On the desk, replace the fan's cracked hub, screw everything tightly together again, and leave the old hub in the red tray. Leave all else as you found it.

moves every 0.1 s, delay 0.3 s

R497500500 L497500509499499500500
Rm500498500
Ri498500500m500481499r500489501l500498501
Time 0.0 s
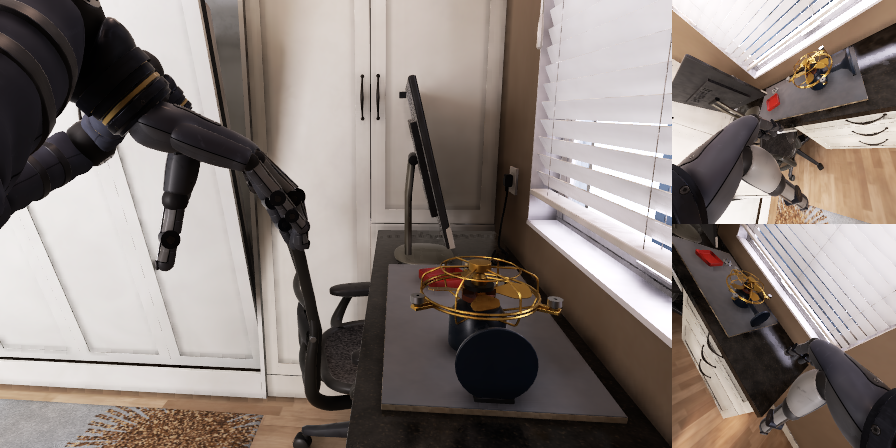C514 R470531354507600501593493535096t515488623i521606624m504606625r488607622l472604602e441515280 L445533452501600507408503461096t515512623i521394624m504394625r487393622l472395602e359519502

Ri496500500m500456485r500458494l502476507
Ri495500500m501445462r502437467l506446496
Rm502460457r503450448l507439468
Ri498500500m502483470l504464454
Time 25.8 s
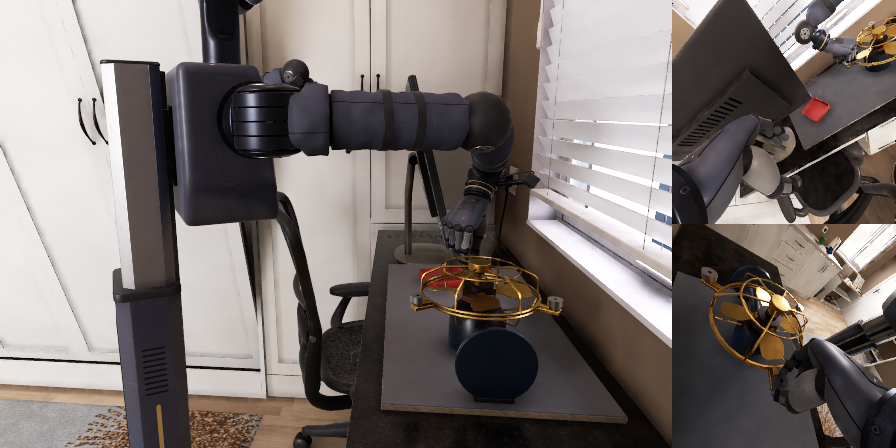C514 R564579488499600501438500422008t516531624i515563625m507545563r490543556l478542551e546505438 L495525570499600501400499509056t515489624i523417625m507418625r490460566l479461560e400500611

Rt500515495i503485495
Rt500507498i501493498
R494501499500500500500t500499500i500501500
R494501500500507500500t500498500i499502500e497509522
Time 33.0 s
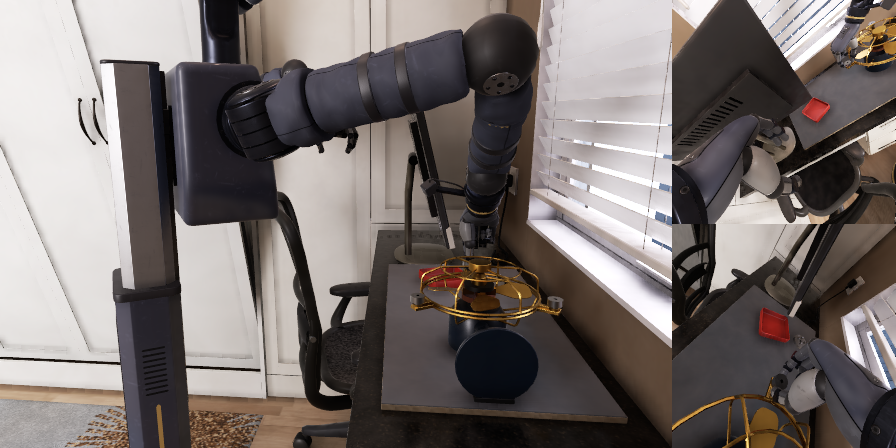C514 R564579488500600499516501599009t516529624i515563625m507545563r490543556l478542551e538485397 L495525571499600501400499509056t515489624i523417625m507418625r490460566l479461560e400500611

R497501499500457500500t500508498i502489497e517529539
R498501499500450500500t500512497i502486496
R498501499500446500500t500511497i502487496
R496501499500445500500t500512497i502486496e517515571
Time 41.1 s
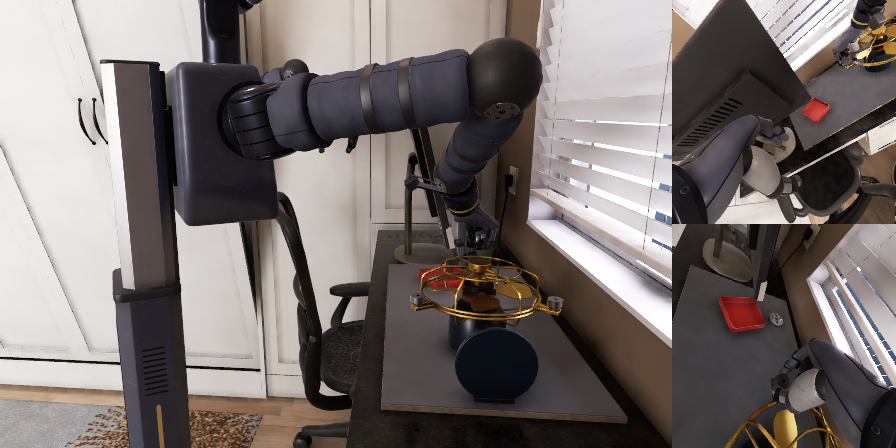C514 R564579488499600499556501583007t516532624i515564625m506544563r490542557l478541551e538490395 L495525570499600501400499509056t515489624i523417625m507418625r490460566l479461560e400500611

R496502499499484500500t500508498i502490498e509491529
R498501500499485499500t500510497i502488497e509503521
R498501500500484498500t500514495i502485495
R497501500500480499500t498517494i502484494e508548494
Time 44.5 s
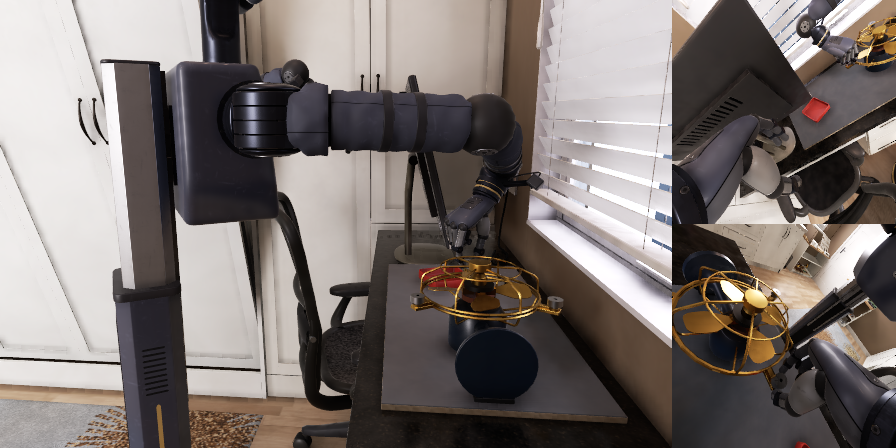C514 R564579488500600500408500462015t515526624i518567625m506545562r490543556l478542551e546506432 L495525571499600501400499509056t515489624i523417625m507418625r490460566l479461560e400500611

R498500498500550500500i499501500m500500505e496504477
R498500499500550499500m500500502r500500502l500500502
R498501498500551499500m500501502
R498501498500550500500r500500502e495496482
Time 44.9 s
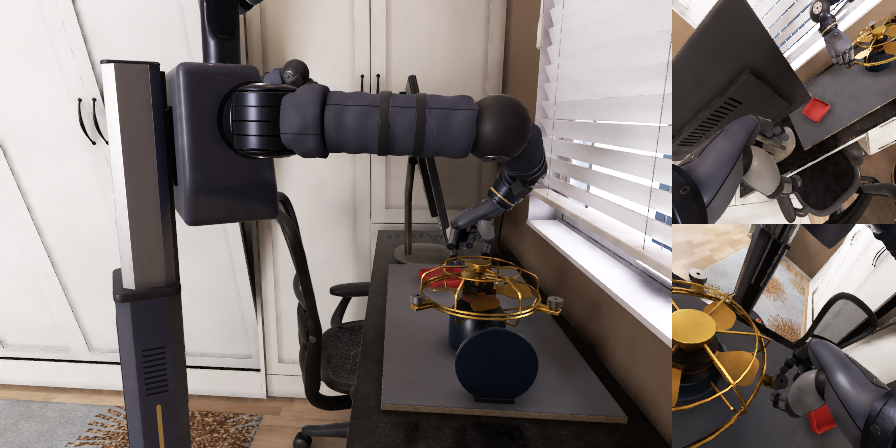C514 R564579488500600500407500537017t515524624i516569625m506543570r490541561l478540556e545507415 L495525570499600501400499509056t515489624i523417625m507418625r490460566l479461560e400500611

R498500498500545500500r500500502l500500502
R498500499499541499500r500500502
R497500499499535499500e503481510
R496500500500527499500r500499501l501499501
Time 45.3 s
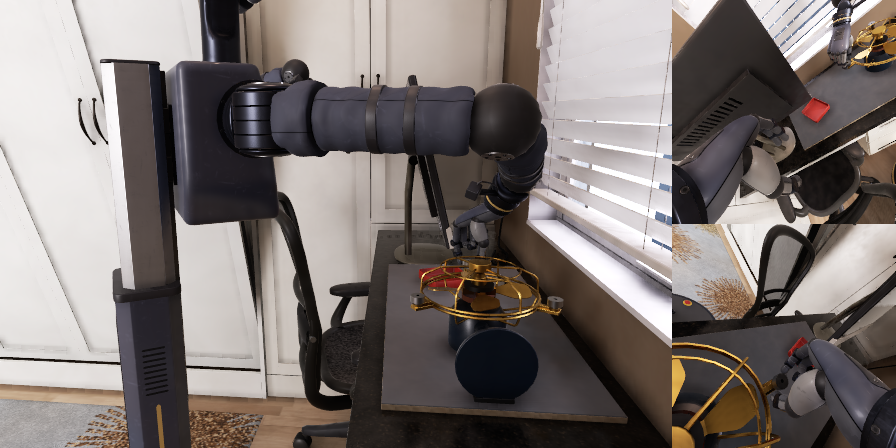C514 R564579488499600500466500594017t515524624i515570625m506543574r490541564l478540558e539501394 L495525570499600501400499509056t515489624i523417625m507418625r490460566l479461560e400500611

R496500500500522500500r500499501
R495502499499521500500e507495517
R494503498498521500500e507505513
R494504498499524500500e507517508
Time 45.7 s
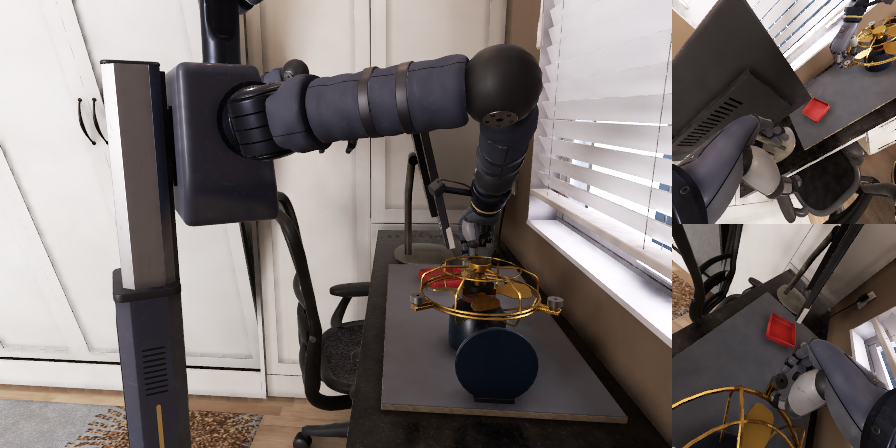C514 R564579488500600500509500600018t515524624i515570625m506544574r490541565l478540559e537492393 L495525570499600501400499509056t515489624i523417625m507418625r490460566l479461560e400500611

R496503499500527500500e507527506
R497502499500528500500e508527509
R498502500499530500500
R498501500499539500500
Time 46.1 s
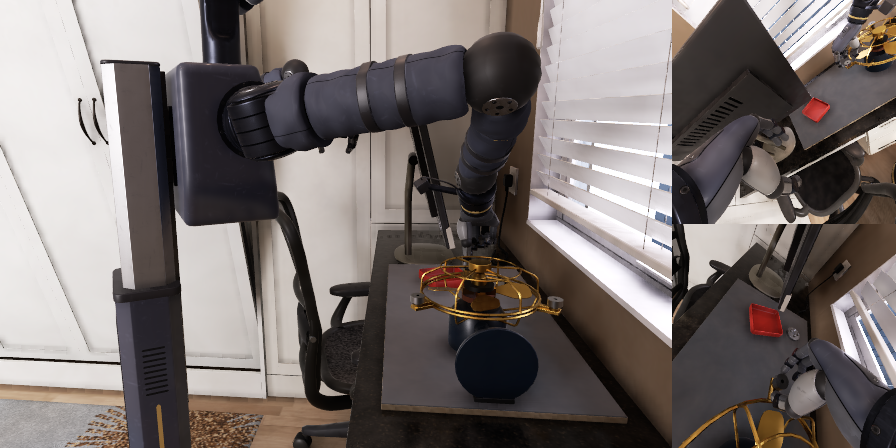C514 R564579488500600500546500589018t515524624i515570625m506544574r490540566l479539560e537495391 L495525570499600501400499509056t515489624i523417625m507418625r490460566l479461560e400501611

R498501501500547500500
R498501501500550499500e519510549
R498502500499550500500
R498501500499551500500e515510559
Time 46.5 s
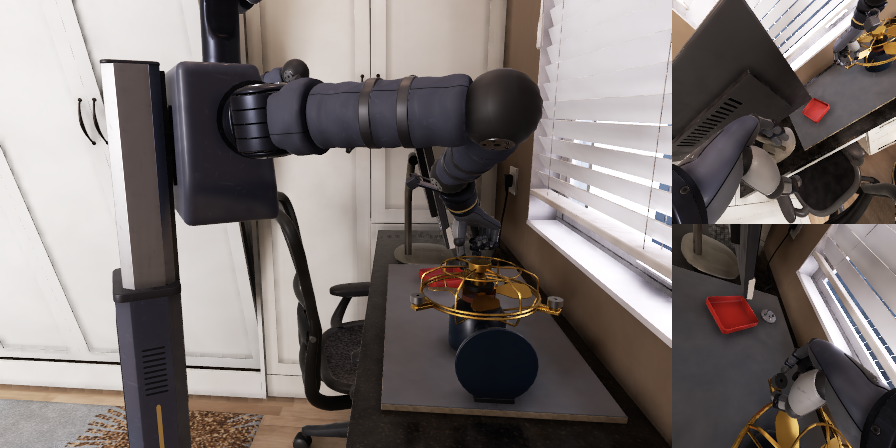C514 R564579487499600500579501561018t515524624i515570625m506544574r490540566l479539560e538501393 L495525570499600501400499509056t515489624i523417625m507418625r490460566l479461560e400500611

R497501500499551500500
R497501500499551500500e508514554
R497502500499551501500 Le523505504
R498500500499551501500e502502549
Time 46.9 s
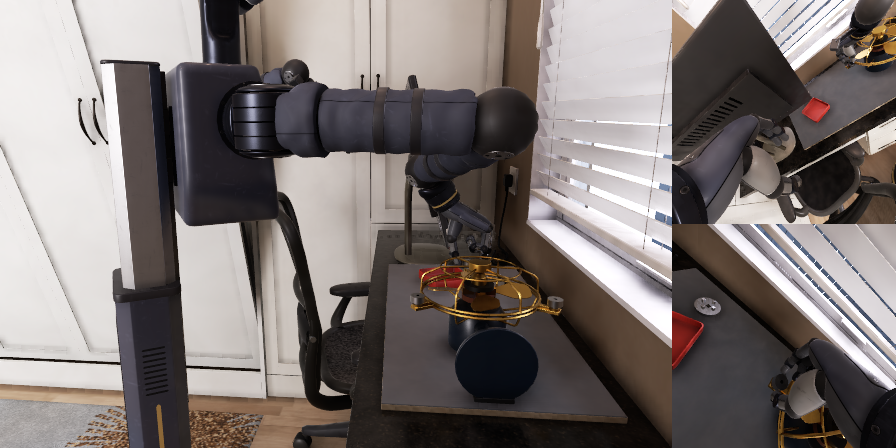C514 R565579488500600501598500480018t515524624i515570625m506544574r490540566l479539560e545507415 L495524570499600501400499509056t515489624i523417625m507418625r490460566l479461560e399499611

R497500500499548501500e500489548
R497500500499539500500e499486541
R498498500500527500500e498489532 Le522500503
R499500499500514500500
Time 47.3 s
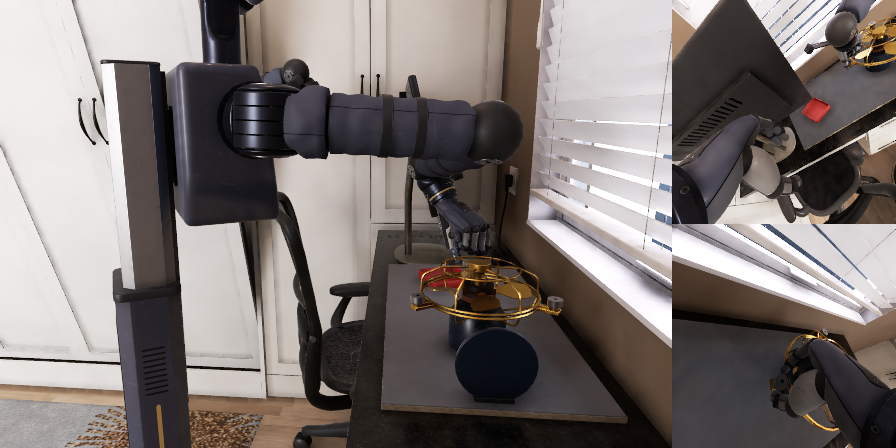C514 R564579488500600501564501423018t515524624i515570625m506544574r490540566l479539560e546508427 L495525571499600501400499509056t515489624i523417625m507418625r490460566l479461560e400501611

R499500499
hold
hold
R498500499t501503500i500496500
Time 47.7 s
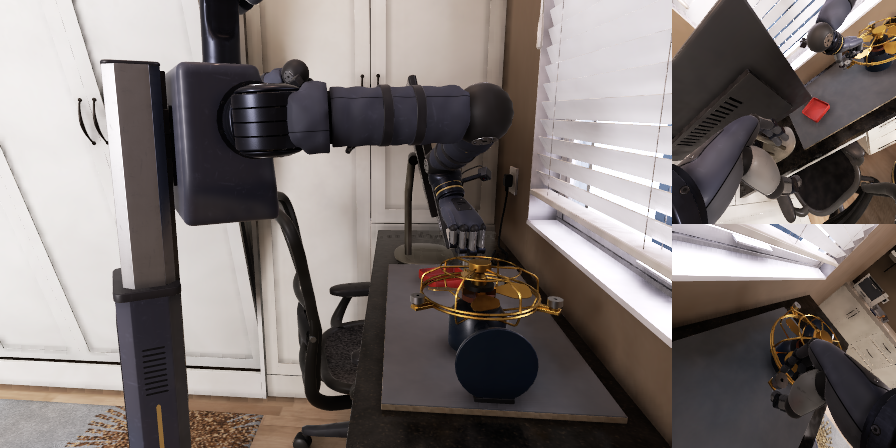C514 R564579488500600500526500403018t515524624i515570625m506544574r490540566l479539560e546502436 L495525571499600501400499509056t515489624i523417625m507418625r490460566l479461560e400501611

R498500499500499500500
Rt500503500i500496500
R498501499500499500500t500503500i500496500
Ri500496500
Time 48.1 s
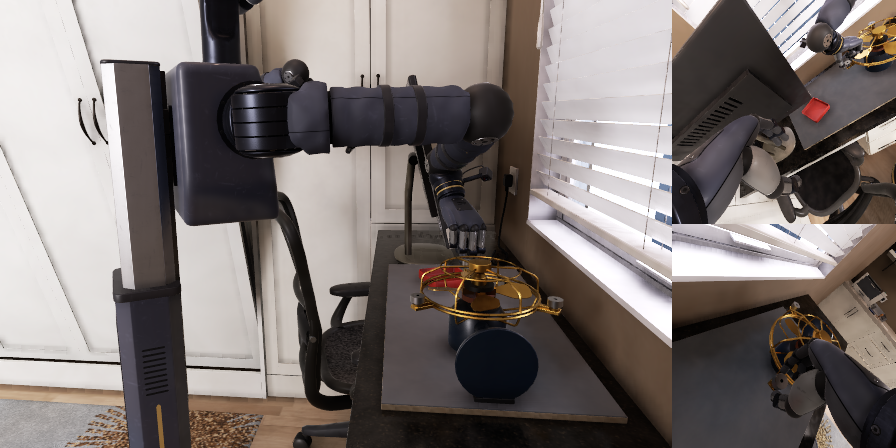C514 R564579488500600500526500404014t515526624i515567625m506544574r490540566l479539560e546502436 L495525571499600501400499509056t515489624i523417625m507418625r490460566l479461560e400501611

R498500499500497500500t500500501
R498500500500488500500t501505499i501494498m500500499r500500499l500500499
R498501500500477500500t501513497i502487496m500500497r500500497l500500497
R498501500500463500500t502519494i503482494l501500497e500493496
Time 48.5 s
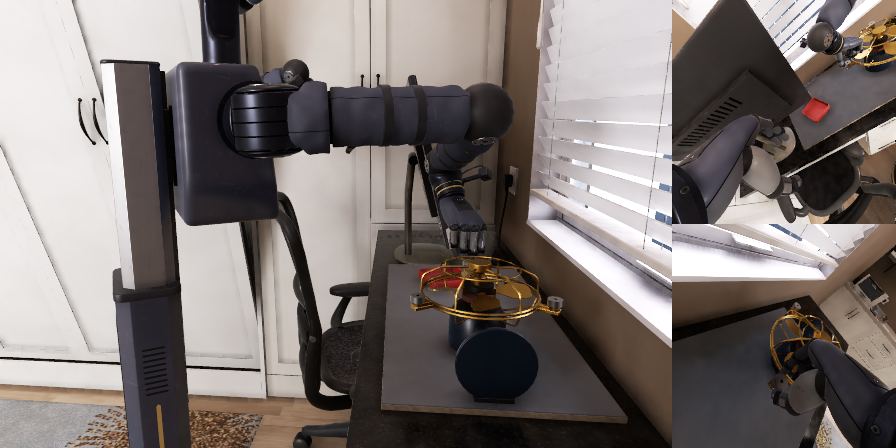C514 R564579488500600500528500404011t515528624i515565626m506544574r490540566l479539560e546502436 L495525570499600501400499509056t515489624i523417625m507418625r490460566l479461560e400501611

R498500499500451500500m500500497r500500497
R498500499500446499500t501518494i503482494m500500497r500500497l501501497e499489479
R498500499500446499500m500500497
R498500500500446500500t500518494m500500497r500500497l500500498e496492468
